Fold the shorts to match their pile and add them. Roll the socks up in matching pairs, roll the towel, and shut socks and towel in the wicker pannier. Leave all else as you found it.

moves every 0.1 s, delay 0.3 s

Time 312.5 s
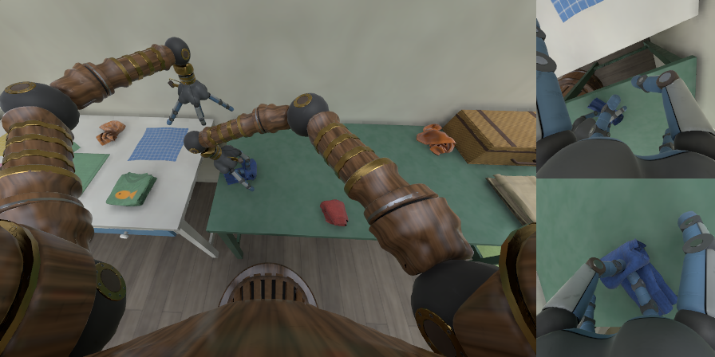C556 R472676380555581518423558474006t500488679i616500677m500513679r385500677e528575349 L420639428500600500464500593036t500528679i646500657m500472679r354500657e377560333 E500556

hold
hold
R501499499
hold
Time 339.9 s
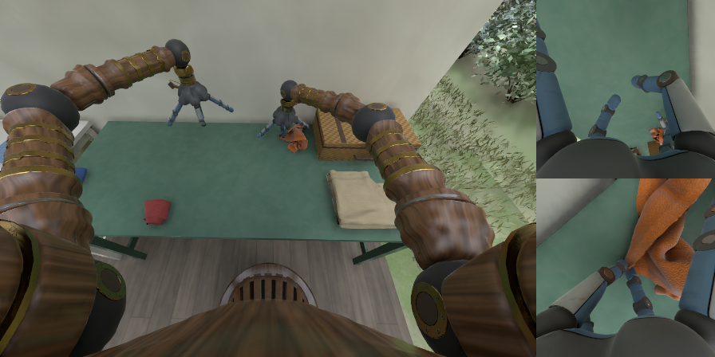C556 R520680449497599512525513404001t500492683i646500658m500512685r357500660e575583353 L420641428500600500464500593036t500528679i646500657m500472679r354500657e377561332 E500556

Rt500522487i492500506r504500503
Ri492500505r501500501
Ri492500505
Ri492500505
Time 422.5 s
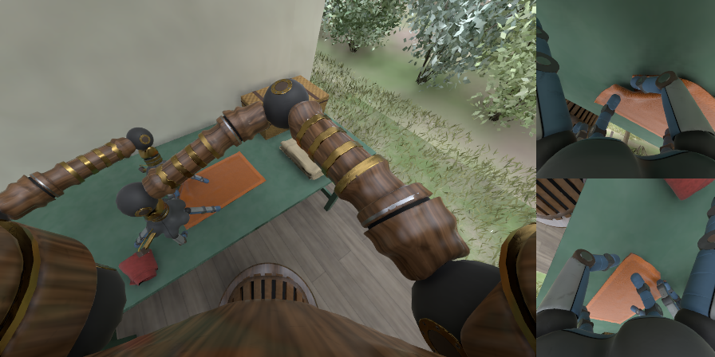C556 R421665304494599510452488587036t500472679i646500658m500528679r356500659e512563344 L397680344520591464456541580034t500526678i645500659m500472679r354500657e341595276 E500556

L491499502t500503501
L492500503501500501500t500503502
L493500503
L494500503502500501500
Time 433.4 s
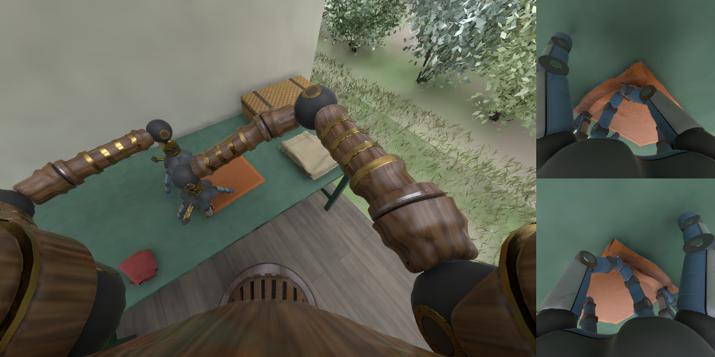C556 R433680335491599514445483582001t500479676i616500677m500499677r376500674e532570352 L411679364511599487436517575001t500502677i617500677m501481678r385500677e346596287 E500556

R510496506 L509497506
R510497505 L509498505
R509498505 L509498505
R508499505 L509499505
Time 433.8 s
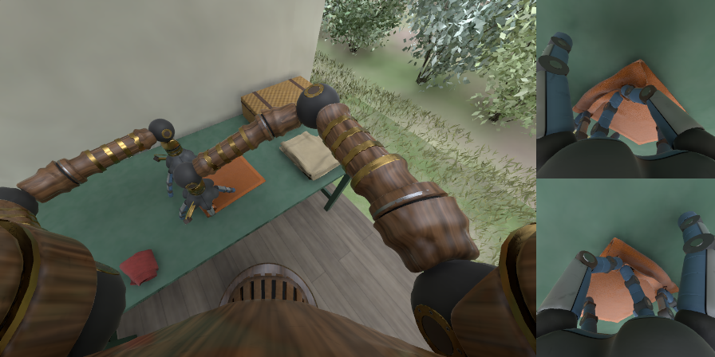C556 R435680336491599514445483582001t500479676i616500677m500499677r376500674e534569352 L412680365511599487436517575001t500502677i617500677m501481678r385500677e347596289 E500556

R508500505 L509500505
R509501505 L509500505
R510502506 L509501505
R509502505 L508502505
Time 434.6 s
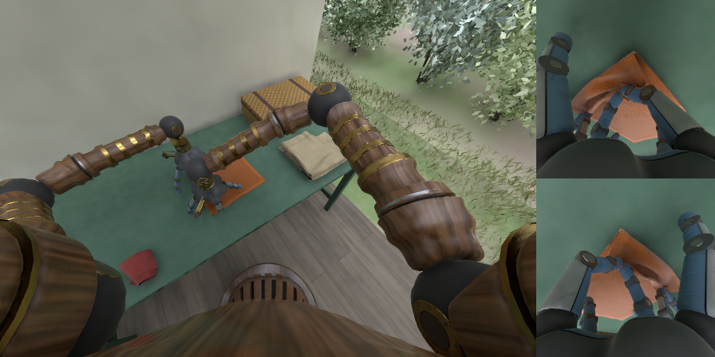C556 R442680341490599514445483582001t500479676i616500677m500499677r376500674e541569354 L419680371511599487436517575001t500502677i617500677m501481678r385500677e351598295 E500556

hold
R498495496 L498494497e498495499
R494491493 L494490494e495493495
R491489491 L491489492e494493493
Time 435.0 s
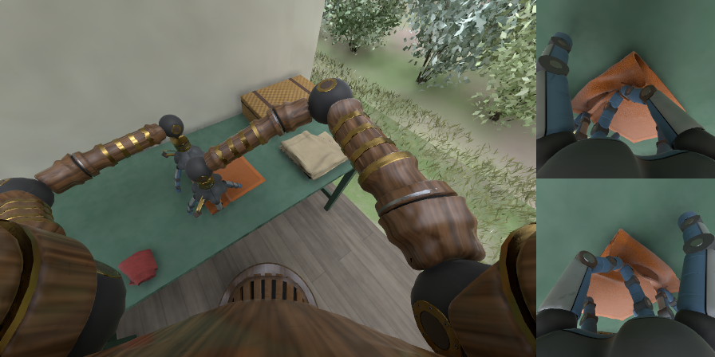C556 R442679341491599514445483582001t500479676i616500677m500499677r376500674e541567354 L419679371511599487436517575001t500502677i617500677m501481678r385500677e351597296 E500556

R490490491 L491490491
R490490492 L491490491
R491491492 L491491491
R491492492 L490492491
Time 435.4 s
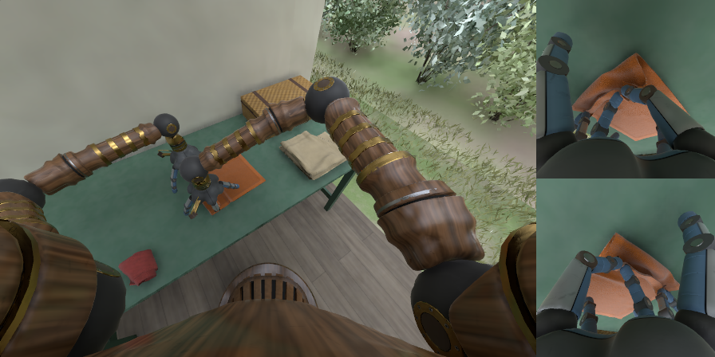C556 R439676338491599514445483582001t500479676i616500677m500499677r376500674e539566353 L416676368511599488436517575001t500502677i617500677m501481678r385500677e349595293 E500556

R490493491 L489493491
R489493490 L489493490
R489494490 L489493490
R489495490 L490495490
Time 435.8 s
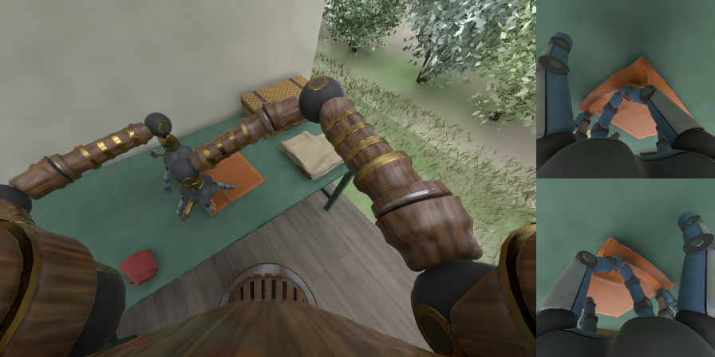C556 R434673335491599514445483582001t500479676i616500677m500499677r376500674e535565352 L412673365511599488436517575001t500502677i617500677m501481678r385500677e346593289 E500556

R489497490 L490497490
R489500490e484500495 L489500490
R490503491e485502495 L489503491e496499491
R494507494 L494506494
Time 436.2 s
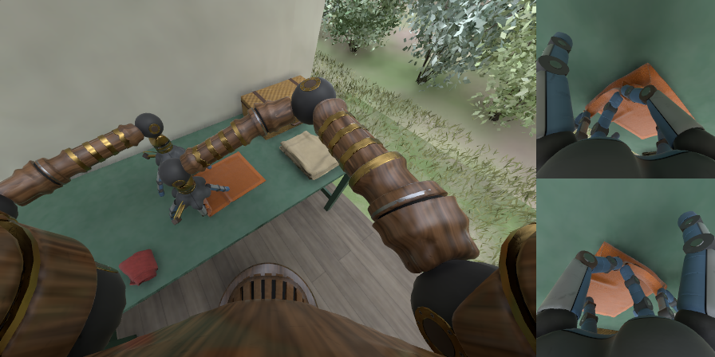C556 R429671331491599514445483582001t500479676i616500677m500499677r376500674e530565351 L407671361511599488436517575001t500502677i617500677m501481678r385500677e343592283 E500556

R498510497 L499509498
R503513501 L503512501
R506512503 L506513503
R509512505 L508512504
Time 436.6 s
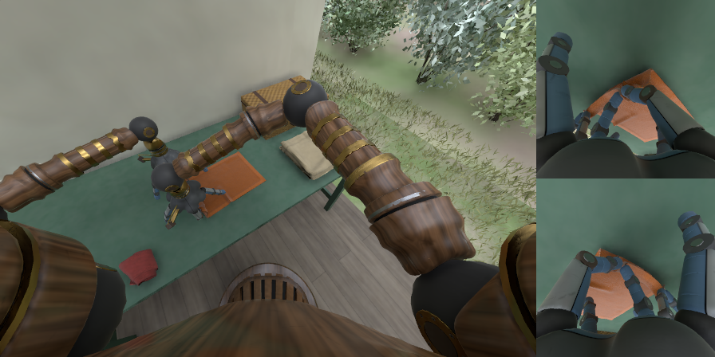C556 R426673328491599514445483582001t500479676i616500677m500499677r376500674e525566349 L403673358511599487436517575001t500502677i617500677m501481678r385500677e341591279 E500556

R509510505 L509509504
R506505502 L506505503
R503501500
hold
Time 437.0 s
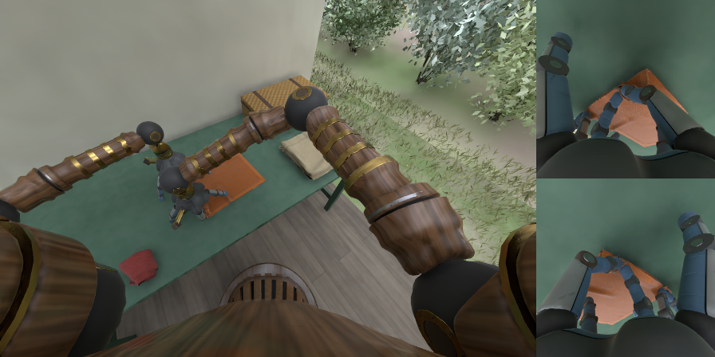C556 R428679330491599514445483582001t500479676i616500677m500499677r376500674e526570349 L405679360511599487436517575001t500502677i617500677m501481678r385500677e343595280 E500556

hold
R502497497 L500497500t500491495r499500500
R503495496t500506498i508500496m500495495r490500494e499495500 L500495502t500498497i507500496m499512494r492500497
R504494496t500502501i517500491m500511501r483500488 L499494502t500510501i520500488m499504498r481500490
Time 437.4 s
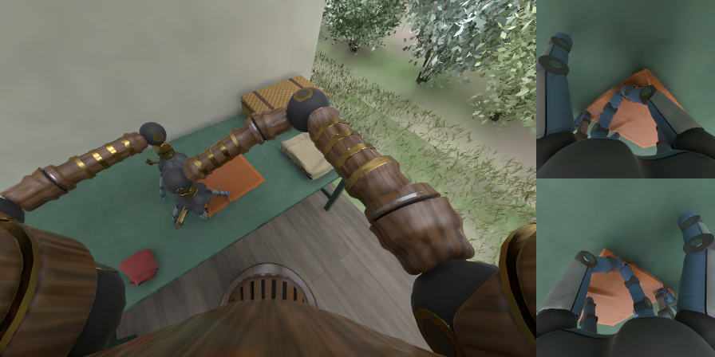C556 R428680331491599514445483582001t500479676i616500677m500499677r376500674e527571350 L406680360511599487436517575001t500502677i617500677m501481678r385500677e344596282 E500556

R503494496t500499502i521500487m500523504r485500489 L499494501t500518503i521500487m499498501r477500486
R502494496t500497503i518500488m500521501r485500487 L500493501t500518502i518500488m499496501r478500485
R502494497i514500489r491500492 L500493501t500513501i513500490m500495502
R502494498t500499501i510500492m500506500 L500493500t500504500i508500493r493500494
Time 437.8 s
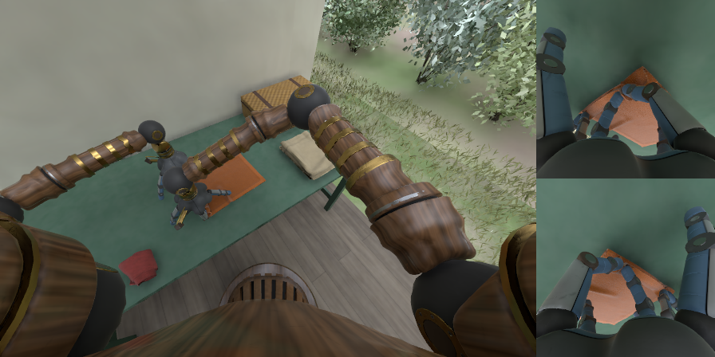C556 R429678330491599514445483582002t500481676i623500674m500502677r369500670e528569350 L406678361511599487436517575003t500505677i624500673m501482678r377500673e344595282 E500556

R502493498 L500493500m500499500
R502493497 L500493500
R502493498 L500493500i504500496r499500499
R501493498 L500492500
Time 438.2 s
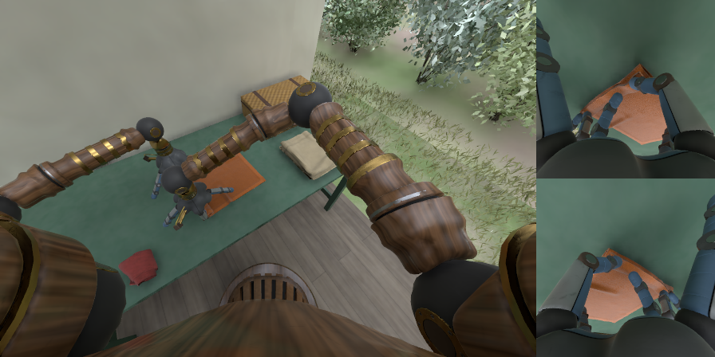C556 R430676329491599514445483582025t500478679i644500659m500522679r355500658e528568350 L405675362511599487436517575025t500523679i644500659m500478679r355500659e343594282 E500556

R501493499 L500493500
R501495499 L501495500
hold
hold
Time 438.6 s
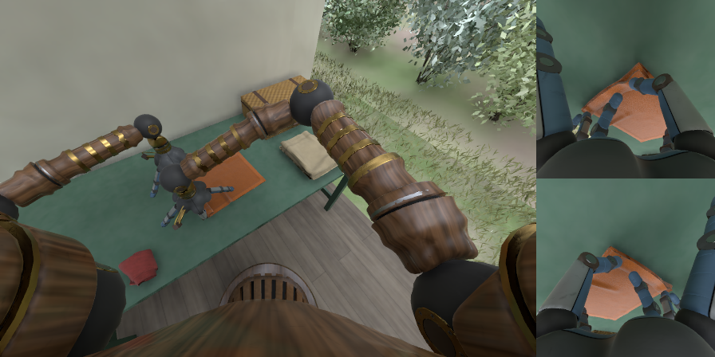C556 R430673328491599514445483582025t500478679i646500658m500522679r354500658e529566351 L405673362511599487436517575024t500522679i643500660m500478679r354500658e343593283 E500556

hold
R501493496499493499500t500495500m500505500 L498493500501494501500t500506500m500494500
R502486493498486498500e500490500 L495488502502488502500e497494497
R503484492498484497500t500495500e501489501 L494485503502486503500
R503486492497484497500e501492500 L495486502502486503500e499494500
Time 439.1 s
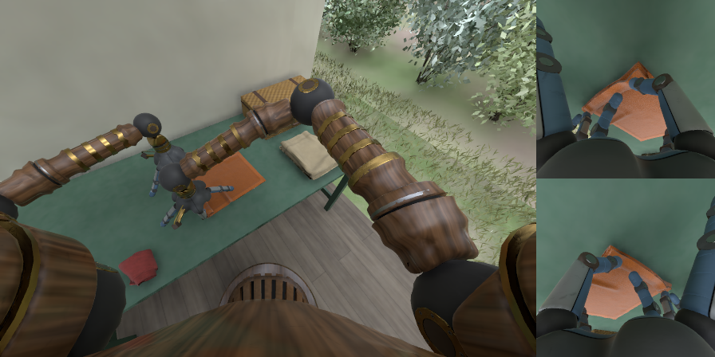C556 R430672328491599514445483582025t500478679i646500658m500522679r354500658e529566351 L405672363511599487436517575024t500522679i643500660m500478679r354500658e343592283 E500556

R502489494497484497500e500497500 L496489502503486503500
R500492496497484498500e500498500 L497492501503486503500e499501497
R500495498498484498500 L498495499502485502500e499502497
R501498499499484498500 L499498498501485502500
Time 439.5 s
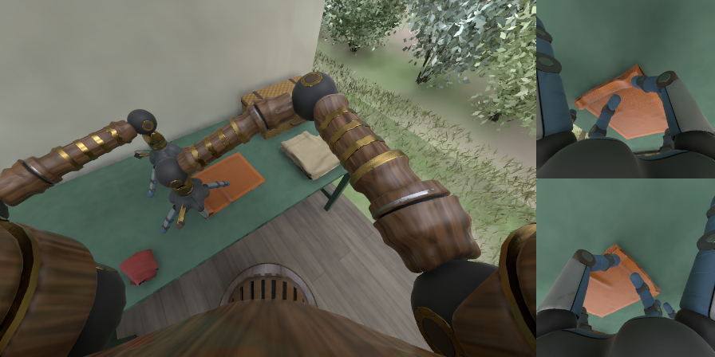C556 R431668326492599510429487570035t500473679i646500658m500527679r354500658e530562351 L402668364509599491424513564035t500528679i643500660m500473678r354500658e341589281 E500556

R500499499499484498500 L499498498500485502500
R500500498500483498500 L500499498500485502500
R500500498500483499500e497499499 L500499498500484501500
R500499499500484499500 L500499498500484501500
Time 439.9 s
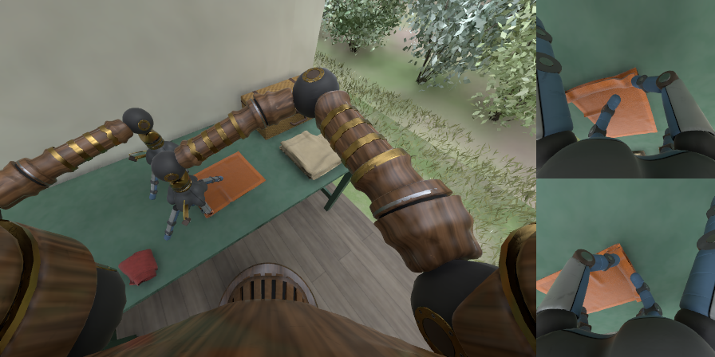C556 R431664325493600504412492548036t500472679i646500658m500527679r354500658e530560351 L401665365507600497410507543036t500528679i643500660m500472679r354500658e340589279 E500556

R500499499500484499500 L500499498500485502500
R500500499500484498500 L500499498500485502500
R500500499500484498500 L501500498500485501500
R500500499500484499500 L500500498500485501500
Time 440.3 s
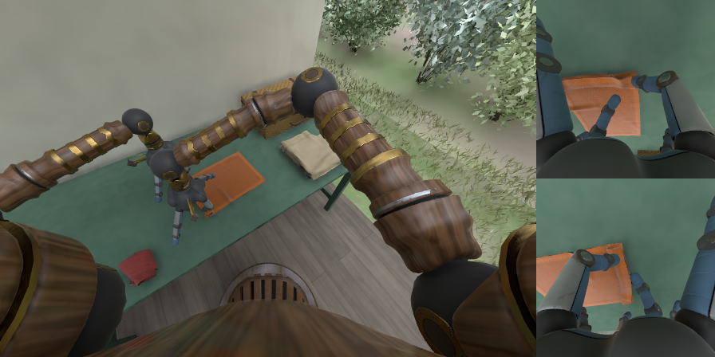C556 R431664324495600502404494527036t500472679i646500658m500527679r354500658e529560351 L400665364506600498403506523036t500528679i643500660m500472679r354500658e340591277 E500556

R500500499500483499500e496500499 L500500498500485502500e501502501
R500500500500483499500 L501500499500484502500
R499500501500484499500 L501500499500484502500
R500501501500484498500 L501500498501485502500
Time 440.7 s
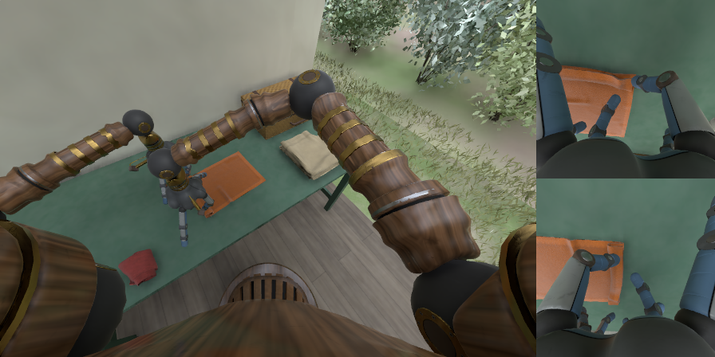C556 R430665324497600501400497502036t500472679i646500658m500527679r354500658e528561350 L400665364504600499400504500036t500528679i643500660m500472679r354500658e341593277 E500556

R500500501500484498500 L501500498501485502500
R499501500500485499500e494501498 L501501498500486501500
R500500499500491500500 L501500499500491500500
R501499499501497500500
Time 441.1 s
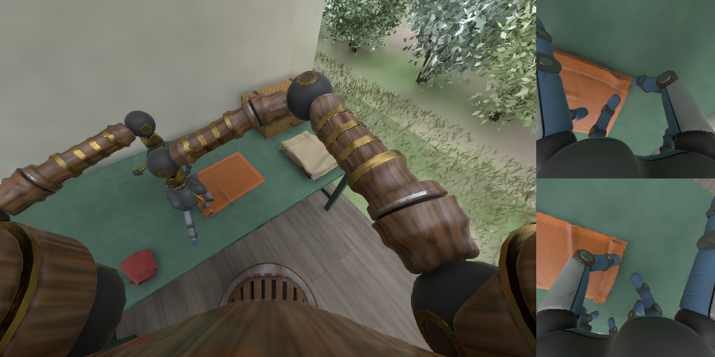C556 R430665325499600500404499474036t500472679i646500658m500527679r354500658e526562350 L399665364501600500404501473036t500528679i643500660m500472679r354500658e341594277 E500556

hold
L501499499
R501500500t500503500m500497500 L501500499t500498500i503500497m500502500
R502505502501500497500t500504499i499500501m500495498r501500501 L502505500501500498500t500496498i502500498m500504498r501500501
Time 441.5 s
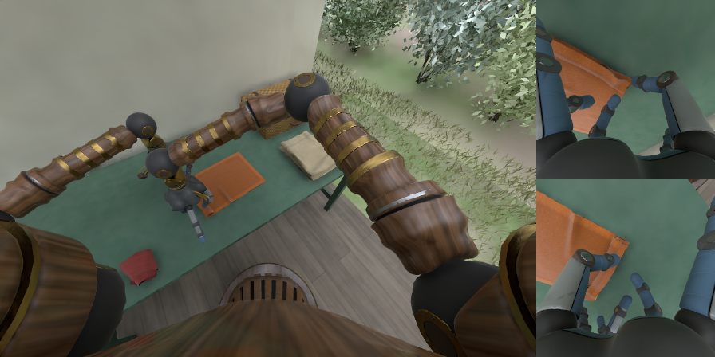C556 R429666325500600500408500460036t500472679i646500658m500527679r354500658e525562349 L399667363501600500409500459036t500528679i643500660m500472679r354500658e342597276 E500556

R504511504502500493500t500503500i501500500m500498500r499500500 L503510501502500494500t500499500i503500497m500501500r499500500
R504514504503500492500 L503513501503501493500i505500496
R503514503504500492500 L502513501504501493500
R502514502503500493500 L502513500503500494500i503500497
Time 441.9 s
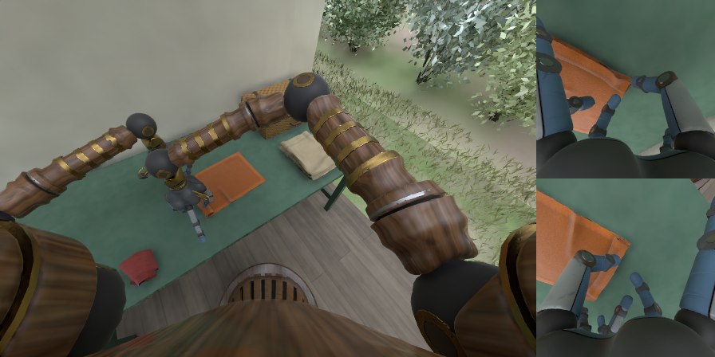C556 R430667326502600501408502460031t500474679i646500658m500525679r354500658e524562349 L400668364502600500408502460033t500526679i643500661m500474678r354500658e342597276 E500556

R501514500502500495500e482508492 L502514499502500495500
R502515500502500497500e488507494 L502514499502500497500e502510493
R501514500e492510496 L501514499
R501514499e495510497 L500514499
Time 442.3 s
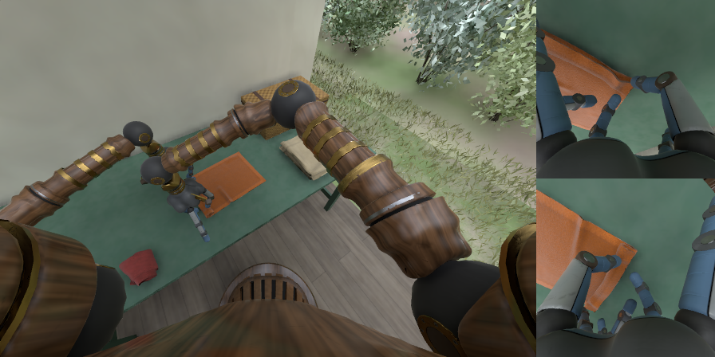C556 R431674328513599505409514460030t500475679i645500659m500525679r355500658e517565346 L401674365512599505409513461033t500526679i646500657m500474678r355500658e343604270 E500556

R501515498 L501514499
R501508499 L501508499
L501503499
hold
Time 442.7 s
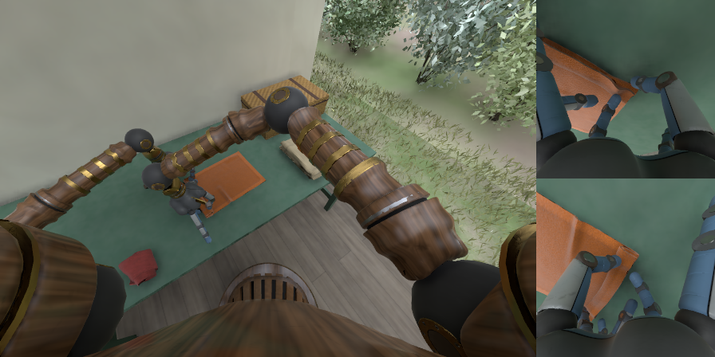C556 R431679328516598507410518460030t500476679i645500659m500525679r355500658e513568344 L401679365515599506409516461033t500526679i646500657m500474678r355500658e344608267 E500556

hold
R502500500t500505500m501495500 L503501500500500499500t500496500m500504500
R503500500501500498500 L504501500501499498500
R503500500502500497500t500505500m500495500 L504501500501499497500t500496500m500504500
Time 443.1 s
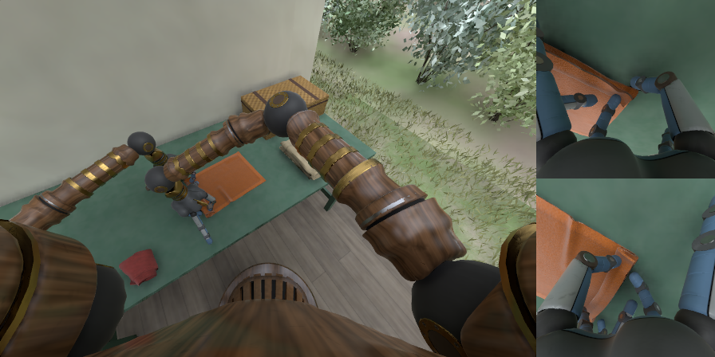C556 R431683328516598507410517460029t500476679i645500659m500524679r355500659e513570344 L401683365515599506409516461032t500525678i646500657m500474678r355500658e344609267 E500556

R502500500502500497500t500506500m500495500 L504501500502500497500t500497501m500504501
R503500501502501496500t500506500m500495500 L504500500502500496500t500497501m500504501
R504500501502500495500t500506499m500495500 L504500500502500496500t500497501m500504501
R503501500502500494500t500507499m500494500 L504501500502500495500t500496500m500504500
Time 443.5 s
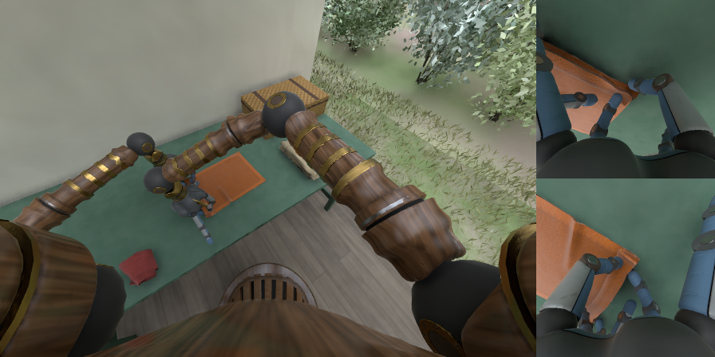C556 R432683328519598508410521461019t500480679i645500659m500519679r355500659e512570343 L402683365518598508410519460023t500520678i646500657m500478678r355500658e344610266 E500556

R503501500503500493500t500506499m500494499 L504501500502500494500t500496500m500505500
R503501500503500493500t500506500m500494500 L503501500503500493500t500496501
R503501499503500493500t500506499m499494499 L503501500503500493500t500497501m500504501
Rt500504498i501500499m499495498 L503501500503500494500t500496500m500505500
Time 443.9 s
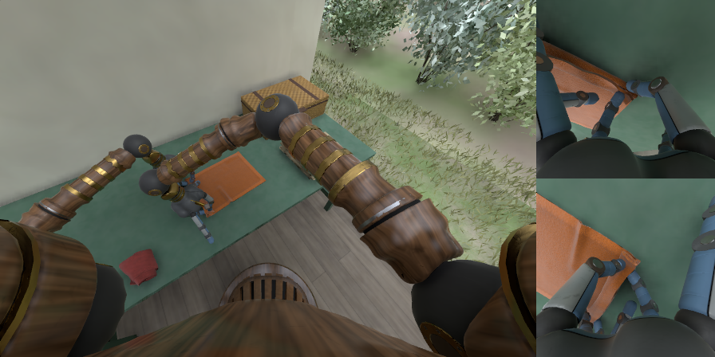C556 R433683329525596511412527462009t500486679i645500659m500515679r355500659e508570341 L403683366523597510411525461012t500516678i646500657m500484678r355500658e345613263 E500556

R502502499501500498500t500509495i499500501m499488494r501500501 L503501500502500495500t500495500m500506499
Rt500513493i494500505m500483491r506500505 Lt500497500m500503499
Rt500514493i491500507m500483490r510500508 Lt500496498i499500501m500509496r500500499
R502500499i491500507 Lt500493495i493500506m500515492r503500503
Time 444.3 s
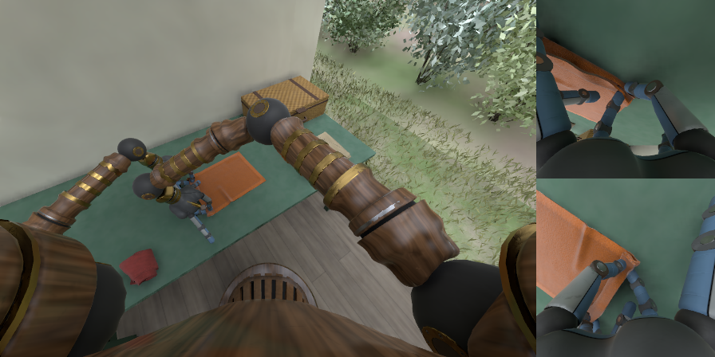C556 R434682330533593514415536463004t500489681i645500659m500512680r355500659e503571338 L404683366532594514414535462005t500511679i646500657m500486680r355500658e346617259 E500556

Ri492500506r508500506 Lt500490494m500519490r507500506
Ri492500505r508500506 Li492500506m500519490r508500507
Ri492500505r508500505 Li492500506r509500507
R502500499500500501500i492500505r506500504 L501500499500500501500i492500506r508500506
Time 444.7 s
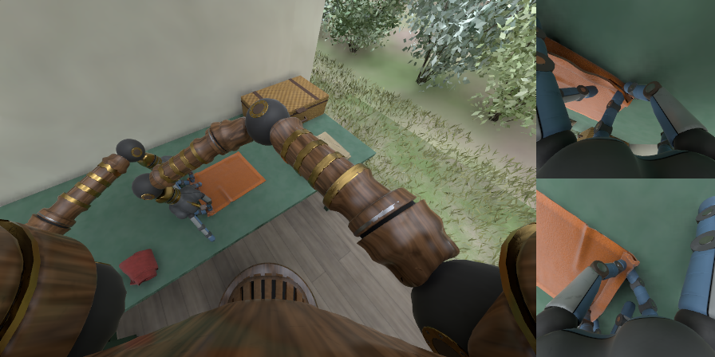C556 R434682329534593515415537463003t500489681i636500666m500512680r364500666e502571338 L404683366534593515415537463003t500510679i643500660m500487680r358500661e347618257 E500556

R503498500498500506500i492500505e512496508 L503497500498500506500i492500505r505500503
R504495501495500511500i493500504r504500502 L505494501495500512500i492500505r503500502
R506493502494500514500r503500502 L507492502494500515500i492500505
R506492502494500514500r503500501 L507491503494500515500i492500505e499475539
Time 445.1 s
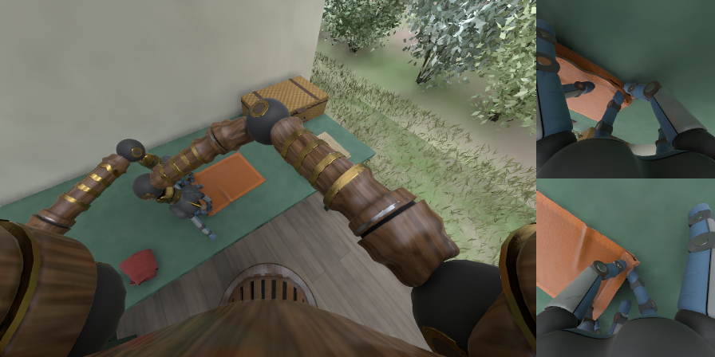C556 R434682329533593514414536463003t500489680i626500672m500512680r372500672e503570338 L404682366533593515415536462003t500510679i633500668m500487681r368500669e347618257 E500556

R506492501494500514500i498500501r503500501 L506491503494500514500i491500505r498500498
R505492502494500514500i498500501r502500501e542500516 L506491502494500514500
R507493502494500514500r504500502e541502514 L507492502494501514500i495500502
R508492503494500514500r505500502e545504513 L508491503494501514500i496500501
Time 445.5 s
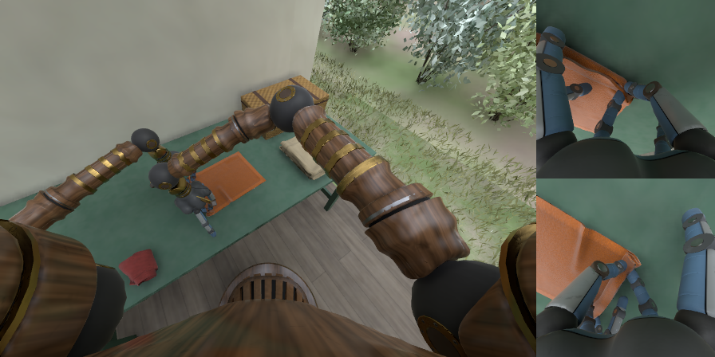C556 R435680330516598507410518461003t500490680i621500675m500512680r376500674e516567346 L406680367516599507410517460002t500510680i625500673m500488680r373500672e345609270 E500556

R509493504494500515500i499500500r503500501e547510511 L508492504494500515500i497500501
R509494505493500514500r503500501e546514508 L509494505494500515500
R509497505493500514500i499500500r503500501e546515506 L509497505494500514500t500488493
R510500504494500514500i497500501 L509500504494500514500e522481543
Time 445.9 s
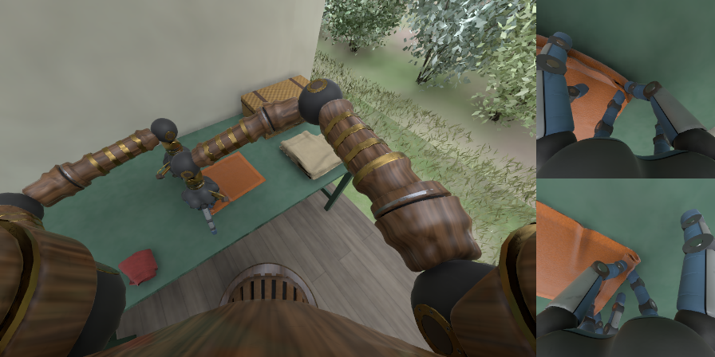C556 R437676331493600497409492460002t500491680i619500676m500513681r382500676e535566352 L408676368493600497409492460002t500511680i616500676m500489680r377500675e347600287 E500556

R510502504494500514500 L510501504494500514500e525472546
R510501505494500515500 L510500506495500514500e529468546
R512505505494500514500 L511503505495500513500e533476543
R511505506495500513500 L511503506495500513500e535478540
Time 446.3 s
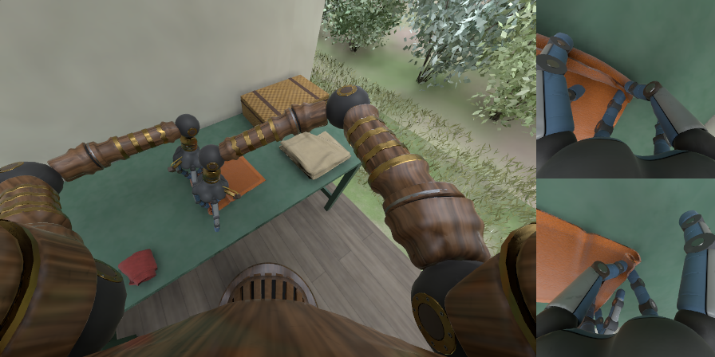C556 R440675333472595488413470462002t500491680i617500677m500513681r384500677e554573355 L410675370472595487413469462002t500511680i616500677m500490680r377500675e355593305 E500556

R510508506496500511500 L510508506495500511500e537486536
R510510505496500510500 L509511505496500510500e534497528
R506507503 L506507503e521501516
R502503500499501502500 Le508501506
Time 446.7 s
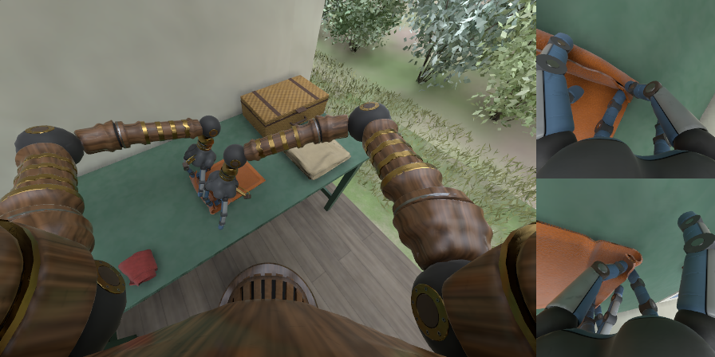C556 R443677336454587480421450465002t500492680i616500677m501514681r385500677e572583354 L413677373454586480421450465002t500512680i616500677m500490680r377500675e367581323 E500556

Rt500510494
hold
hold
hold
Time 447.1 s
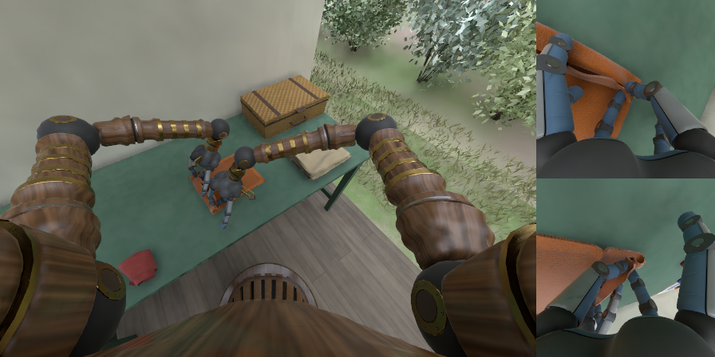C556 R444680337448583478424444467002t500492679i616500677m501514681r385500677e580590351 L415680374448582477425443467002t500512680i616500677m500490679r377500675e376580330 E500556

R502500499
R502500499
hold
hold
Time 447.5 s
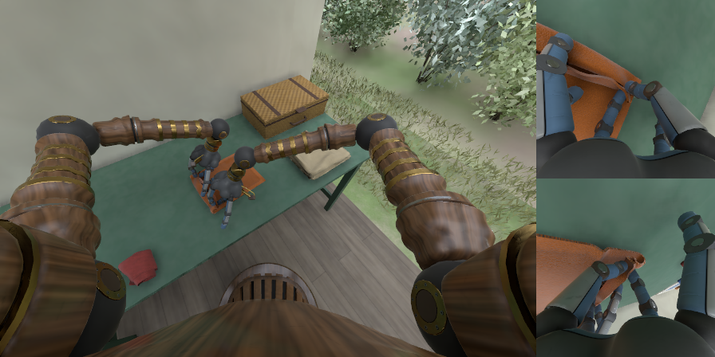C556 R444680337448583478424444467002t500492679i616500677m501514681r385500677e580590351 L415680374449583478424444467002t500512680i616500677m500490679r377500675e376580331 E500556

R500498498502499496500r499500500 L500499499502501496500m500515491r494500497
R499498497504499491500t500504496i508500496m499488492r492500496 L499498499503501491500t500493495i508500496m500508494
R499498497505500489500t500493498i517500491m499500496r483500491 L499498499504500489500t500504498i520500489m500496498r489500492
R502499499505500488500t500486500i523500487m500509498r478500487 L501499499505500489500t500513500i522500487m500487499r485500489
R504498500505500488500t500485500i522500485m500512499r480500487 L503499500505500489500t500512499i520500486m500486500
